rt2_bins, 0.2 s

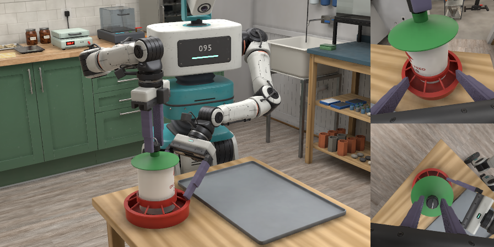R 578 -324 208, 0 1 -100, -70 71 1, 43. L 549 -277 56, 39 -67 -63, -86 -51 0, 124. Base. Camera 1853 -680 708, -89 31 -32, 34 94 -3

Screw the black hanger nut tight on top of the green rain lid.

0 128 128 128 128 128 209 169 128 128 128 128 128 128 8 128 128 128
